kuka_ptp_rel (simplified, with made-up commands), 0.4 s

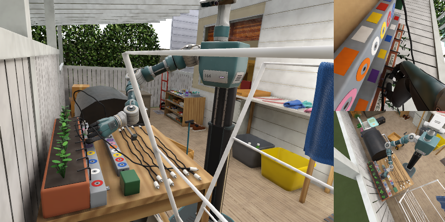R joints 49 50 -84 93 -27 -52 36, 647 -262 79, 64 -65 -40, 74 67 8, 2, tips 17 36 106, 18 60 108, 6 46 62, -10 43 56, -22 42 51. Torso joints 810. Base. Camera 1053 484 421, -76 -61 -25, -64 77 6

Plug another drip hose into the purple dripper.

PTP_REL {A1 -0.27, A2 -0.82, A3 0.01, A4 -1.99, A5 1.31, A6 1.72, A7 0.04}
GRIP(0.0)
SET_thumb({thumb_x 0.2, thumb_y 2.3, thumb_z -1.6})
SET_index({index_x -0.2, index_y -2.7, index_z -1.5})
SET_middle({middle_x 0.0, middle_y 0.0, middle_z 1.1})
